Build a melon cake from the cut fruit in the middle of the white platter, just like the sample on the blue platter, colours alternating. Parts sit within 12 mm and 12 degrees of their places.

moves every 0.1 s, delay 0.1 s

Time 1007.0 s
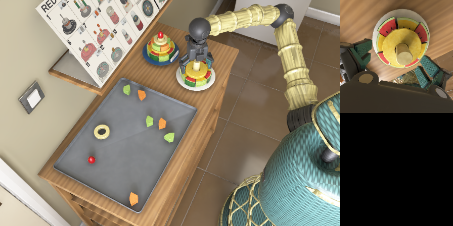C557 R531769488499600500598501518112e635744543

R483500472500519500500
R481502470500519500500e473487492
R479504471500519500500e471486490
R475505473500519500500e470484488
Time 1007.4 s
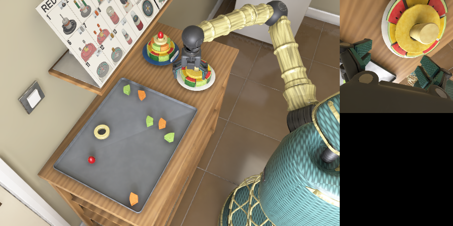C557 R523770476500600500599500488112e624737540

R472504476500519501500
R469505480500519501500
R466506486500519501500
R465506490500519501500
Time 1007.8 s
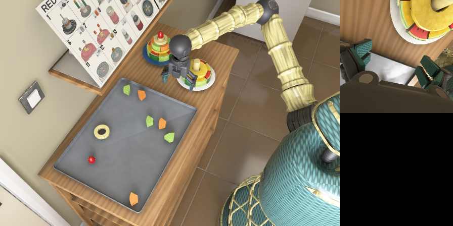C557 R510772467500600500592500461112e611730535

R464505493500519501500e472493487
R464505497500519501500e473496487
R462506500500519501500e474495486
R463505502500519501500e476495486
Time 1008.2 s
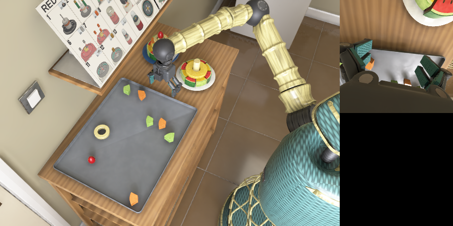C557 R494775465500600500576500435112e598726529

R464504503500519501500e477495486
R465505504500519501500e477496486
R466505504500519501500e478497486
R468504504500519501500e479497486
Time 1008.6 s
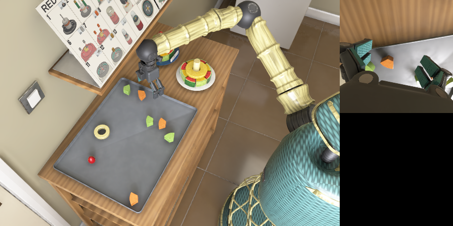C557 R479777466501600499555499416112e587723523

R470504505501519501500e481497487
R472503504501519501500e482497487
R476503503501519501500e484498488
R480503503500519501500
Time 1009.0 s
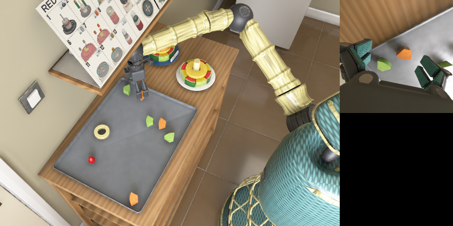C557 R466779468500600500528499404112e578722517

R484502503500519501500
R487501502501517501500
R491500500501512500500
R495500500500508500500
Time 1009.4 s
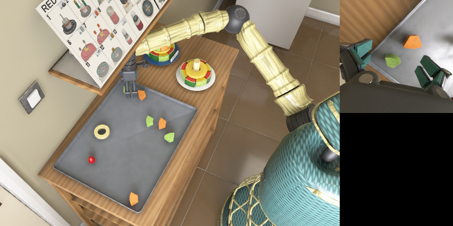C557 R459780469500600500502500400112e573721513

hold
R500500500
hold
hold
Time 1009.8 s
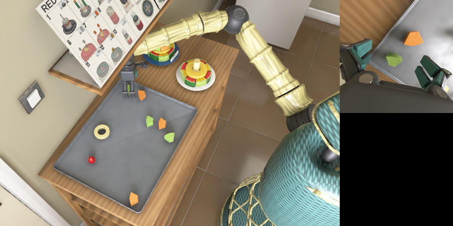C557 R458780470500600500497500400112e572720512

hold
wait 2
R499501500500500500460
R498502501500500500460
R498503501501500500460
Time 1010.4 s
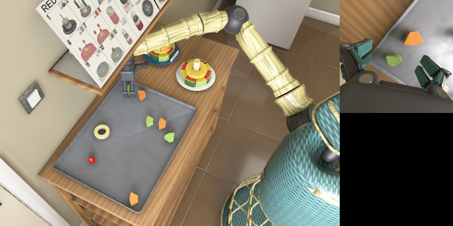C557 R458781470500600500497500400105e572720511

R499503501501500500462e499504501
R500502500
R500502500
hold
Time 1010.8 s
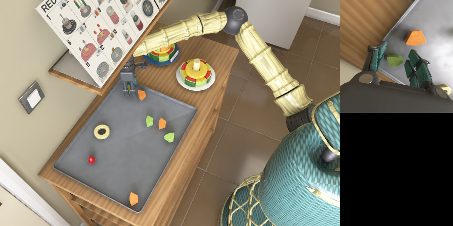C557 R458782470500600500497500400058e571722512

hold
hold
R500500500500500500482
hold
R500499499
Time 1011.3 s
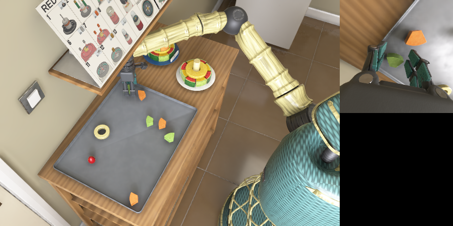C557 R458782470500600500497500400058e571722512

hold
R500499499500500501500
R500496500501500504500
R500492501502500508500
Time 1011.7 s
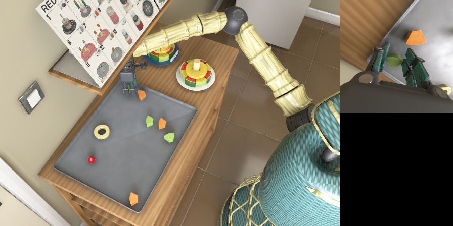C557 R457782470500600500497500400042e571722512

R499489501503500513500
R499489500504500515500
R500487500504500516500e522496513
R502485501504500516500e524498515
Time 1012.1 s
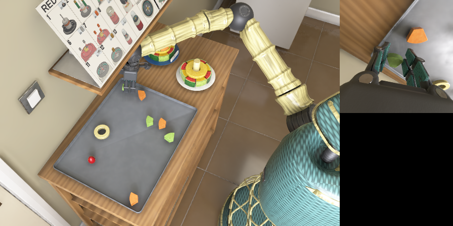C557 R457778471483598505497505400042e578719515

R507483502503499514500
R514483504503499511500
R525483507
R535483509e532500516
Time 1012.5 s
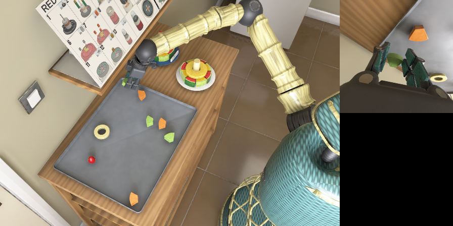C557 R460771472463592510496510401042e589717521

R543483512499499495500e532503516
R548485513497499489500e529503514
R550486513496499486500e526502512
R550486513497498485500e524502510
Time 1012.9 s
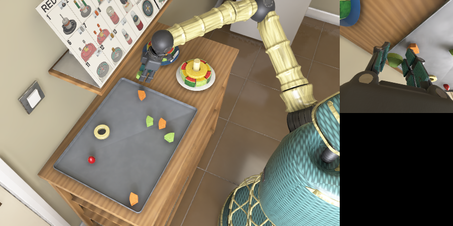C557 R478764476468594509497508400042e603718527

R550487514497498484500e523503509
R550487513496498484500e522503508
R550486513497498485500e523505509
R551486513497498487500
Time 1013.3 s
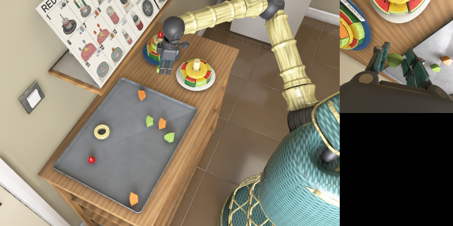C557 R500759482488599503501503400042e615720532

R550486514498498491500
R549487514
R549487513500499498500e536519513
R548488513e535523513
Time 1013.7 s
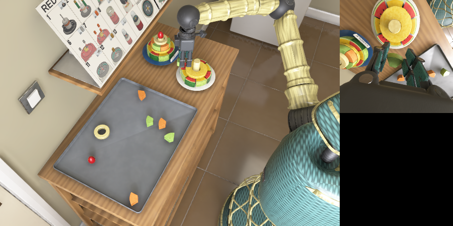C557 R521753487499600500504500400042e629724536

R543492512500499498500
R537497511
R529503508500499499500
R521508506500499499500
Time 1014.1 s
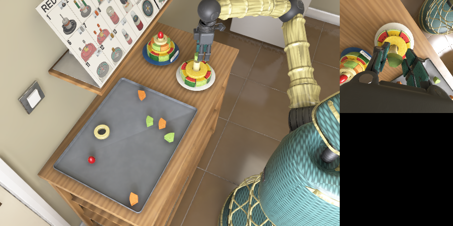C557 R540750492499600500505500400042e643734541

R511509503
R504507501
R502504500
R501501499
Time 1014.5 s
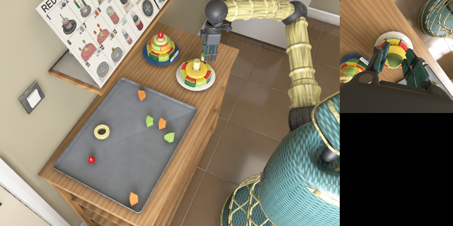C557 R546753494499600500506500400042e648739543

hold
hold
hold
hold
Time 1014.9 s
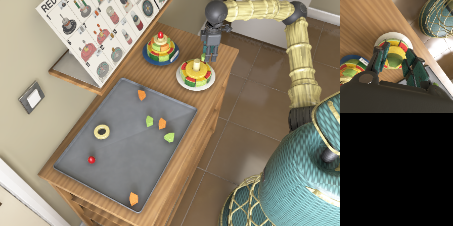C557 R547754494500600500506500400042e648740543

R501503499
R501506498501499500500
R501510498
R500513499
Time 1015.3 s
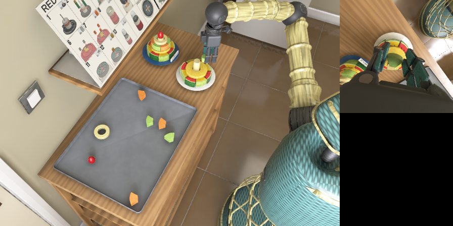C557 R547756494500600500506500400042e648740543

R500514500
R500514500
R500514499
R500513499
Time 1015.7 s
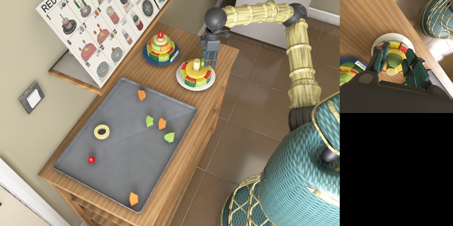C557 R547762494500600500506500400042e649743543

R500511499
R500509499
R500506499
R500504499
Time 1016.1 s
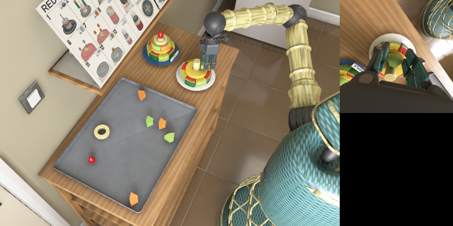C557 R547767494500600500506500400042e650745544

hold
hold
hold
R500499500500500500515
hold
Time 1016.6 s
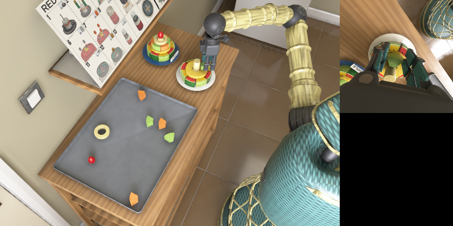C557 R547768494500600500506500400042e650745544

hold
R500500499
R500498499
R500494499
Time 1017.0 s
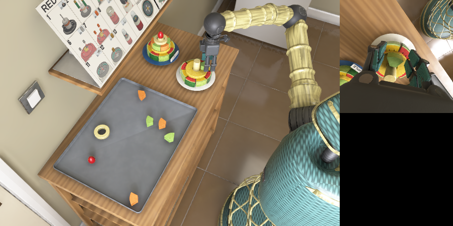C557 R547767494500600500506500400058e650746544

R499486498
R498478496
R493475492e488484496
R486477486500501500500
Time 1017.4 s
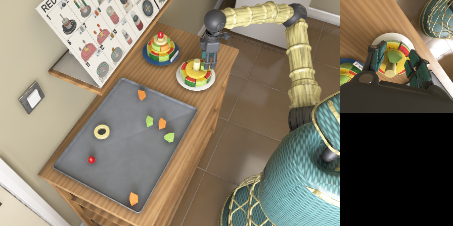C557 R546762493500600500506500400058e649742543

R478483479
R471488472500501500500
R465496467500501500500
R462503464500502500500e461470484
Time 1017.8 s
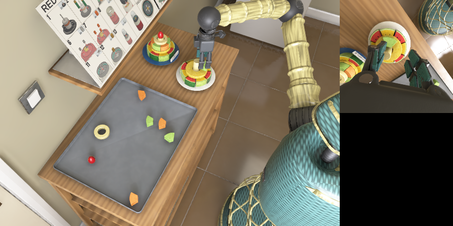C557 R537754485500600500505500400058e639731540

R461508463500502500500e459474483
R461509463500502501500e459478482
R462509463500502501500e459480481
R462509464499503501500
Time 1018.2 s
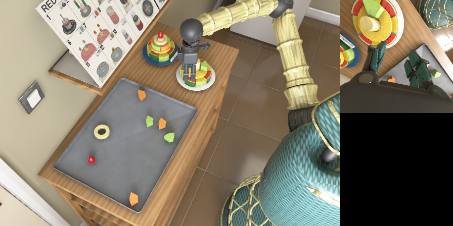C557 R520757469501600500502500400058e621718532

R461510464499503501500
R462510464500503501500e459485476
R462510463500503501500e458488474
R462510464500503501500e459490473
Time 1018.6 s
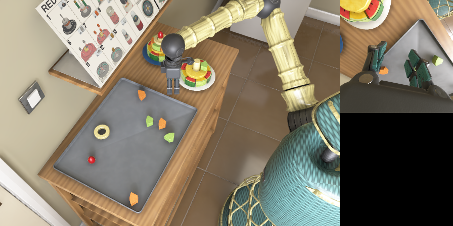C557 R503761454501600500498500400058e602710522

R462510464500502501500e459492472
R462511464499502501500e460494471
R464513466e462497472
R468514471500502501500e467500475
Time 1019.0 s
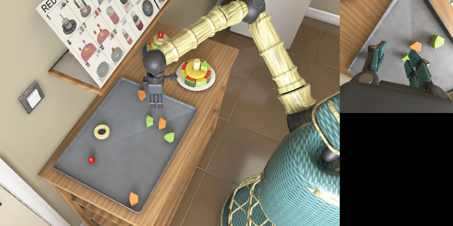C557 R486765439501600500495500400058e583706510

R475516477e474503480
R482518483e481505487
R490516490
R495512496500501501500
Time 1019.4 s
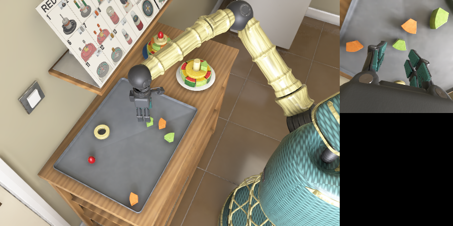C557 R475772428501600500493500400058e571707501

R498507499
R500503500
hold
hold
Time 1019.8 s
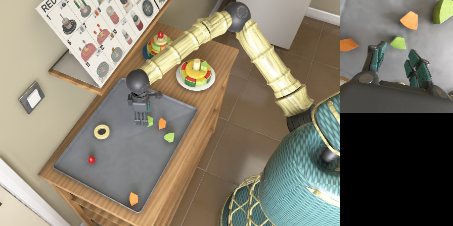C557 R473776427500600500492500400058e569707500

hold
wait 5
R500502500
R500505500
R500509500
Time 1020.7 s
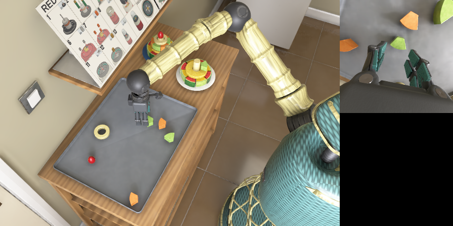C557 R473777428500600500492500400058e569708500

R500511500
R500512500
R500511500e498507504
R500508500
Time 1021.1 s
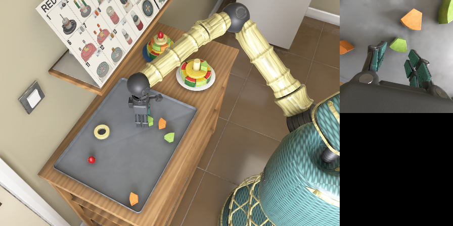C557 R473782428500600500492500400058e568709501

R500506500
hold
hold
hold
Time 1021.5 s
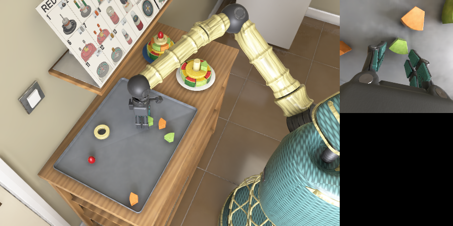C557 R473784428500600500492500400058e568710502

R500500500499499500483
hold
R500500500500500500500
hold
R500497499
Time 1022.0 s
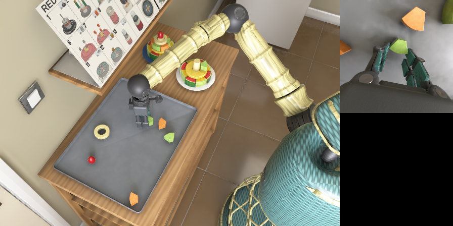C557 R473784428500600500493500400043e568711502

R501493500
R503486502500497501500
R506477506500492501500
R513472513500487500500e516498512
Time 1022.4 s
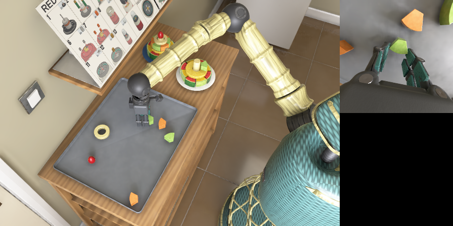C557 R474782428500600500493500400043e569709502

R521472522500483500500e524502521
R529476530500481500500e531504527
R535480535500481499500e537506531
R537483536500481499500e539510532
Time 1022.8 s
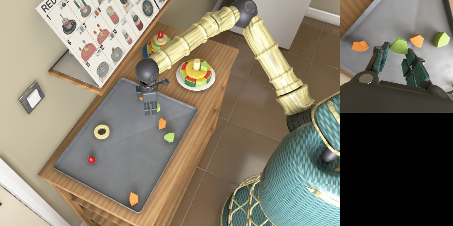C557 R483769437499600500518500402043e580709510

R537485538500480499500e540513531
R538486539500480499500e541514529
R538486538500481499500e541516528
R538486537500481499500e540517526
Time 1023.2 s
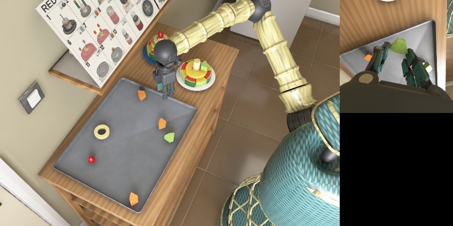C557 R499762453499600499546500411043e598715523

R538486538501480499500e540519524
R536487536501480499500
R533488533500480499500
R528491528500481499500
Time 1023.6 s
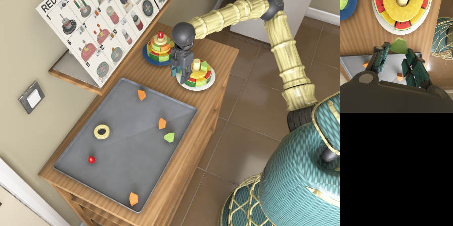C557 R516756469499600499570500428043e616723533

R523496523501481499500
R516501516501483499500
R509504508500488499500
R504504503500493499500
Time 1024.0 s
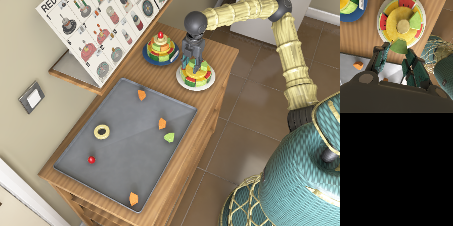C557 R526754479499600499587500450043e627730538

hold
hold
hold
hold
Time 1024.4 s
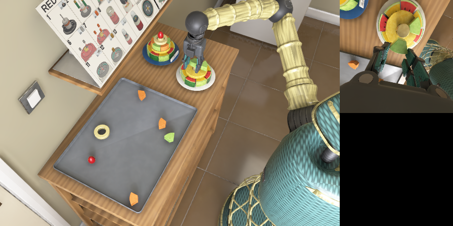C557 R527755480500600499590500455043e628731539

hold
R500503498501500500500
R500507497
R500511497e499506502
R500513499e499509503
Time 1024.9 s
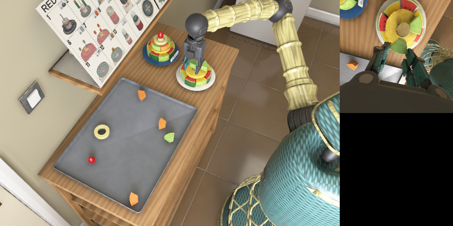C557 R527758480500600500589500455043e628731539

R500514500
R500514500
R500514499
R500513499
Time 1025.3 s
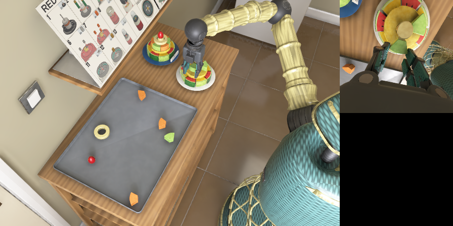C557 R527764480500600500589500455043e628734540

R500511499
R500509500
R500507500
R500504499
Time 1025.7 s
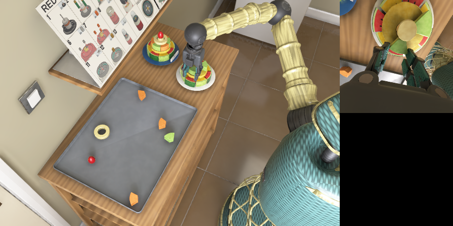C557 R527769480500600500589500455043e628736541

hold
hold
hold
R500501500500500500515
hold
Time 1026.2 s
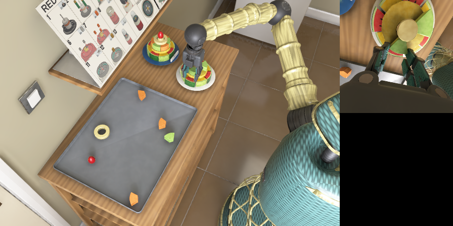C557 R527769480500600500589500455043e628736541

hold
R500499499
hold
R500495499
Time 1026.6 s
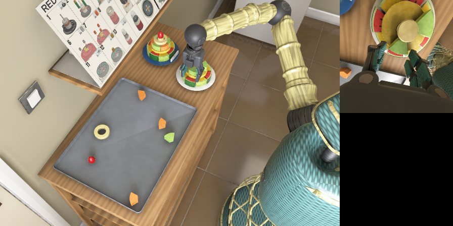C557 R527770480500600500589500455058e628736541

R500491499
R500484498
R499478495501499500500
R496478489501497500500
